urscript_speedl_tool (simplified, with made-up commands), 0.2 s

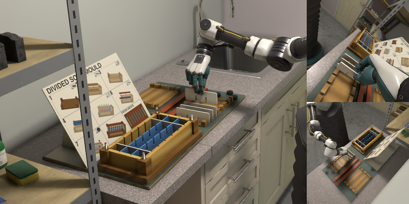R 143 703 1744, -2 100 -3, -51 -4 -86, 0, tips 15 40 124, 23 54 125, 7 53 126, -10 40 61, -21 40 55. Base. Camera 815, -2 39 92, 100 6 0

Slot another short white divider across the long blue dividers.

speedl(in_tool([-0.021, 0.194, -0.113, 0.00, 0.00, 0.02]), a=5)
rq_move(255)
set_thumb([0.000, 0.000, 0.000])
set_index([0.000, 0.000, 0.000])
set_middle([0.000, 0.000, 0.000])
set_ring([0.000, 0.000, -0.006])
set_little([-0.001, 0.000, -0.006])
set_base([0.000, 0.000, 0.00])
